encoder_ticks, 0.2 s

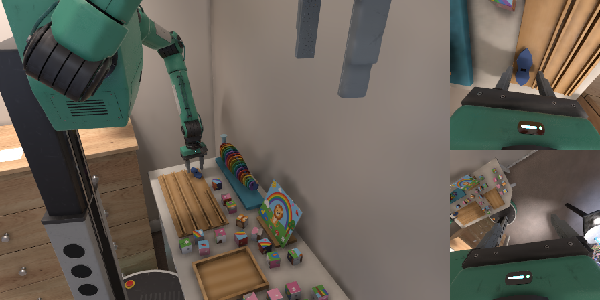R joints 141 -11 104 98 41 84 102, 420 -550 800, 0 0 -100, 0 -100 0, 110. L joints 40 61 -113 98 34 -36 3, 272 397 46, 0 0 -100, -94 -34 0, 52. Torso joints 920. Base. Camera 292 -847 889, 8 85 -52, 99 -11 -2
3649,1923,3226,3161,2513,3002,3211,110,2499,2740,767,3163,2435,1636,2077,52,920,0,0,2048

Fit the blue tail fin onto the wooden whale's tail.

3649,1923,3226,3161,2513,3002,3211,110,2498,2738,770,3156,2442,1639,2081,52,920,0,0,2048
